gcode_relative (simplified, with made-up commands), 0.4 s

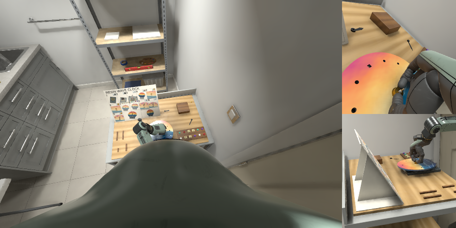R 489 75 58, 1 0 -100, 36 -93 1, 6, tips 23 37 128, 24 71 131, 8 54 76, -13 51 67. Base. Camera 100 -2 968, 53 -2 -85, -4 -100 0

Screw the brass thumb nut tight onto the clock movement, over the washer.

G91 G1 X0.0 Y0.0 Z0.0 A-0.1 B0.1 C-0.2 S4.6
M100 (thumb) -0.1 -6.7 2.8
M100 (index) -1.1 6.5 4.9
